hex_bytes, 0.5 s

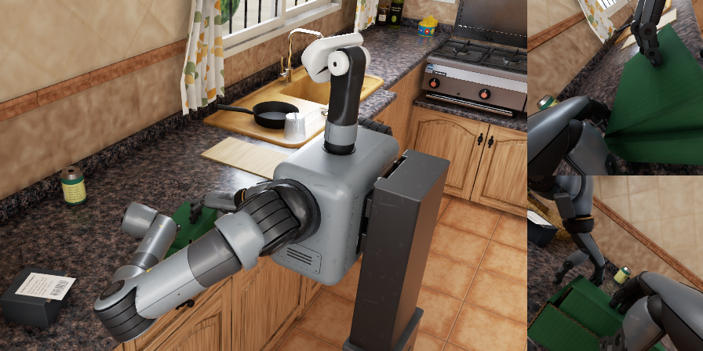R -132 872 1229, -39 91 15, -85 -42 33, 43, tips 17 19 123, 26 77 125, 6 79 125, -15 79 120. L -277 927 1189, -1 99 11, 20 11 -97, 74, tips 16 -1 124, 28 -92 125, 6 -93 125, -17 -93 121. Base. Camera 1866, 2 50 87, 100 -4 0

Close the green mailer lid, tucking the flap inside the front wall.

80A773827C848107FC7277FF7AE80080584180380084E7FC7FC82180D800800800800800800392800800800800800800800800800800800800800800800
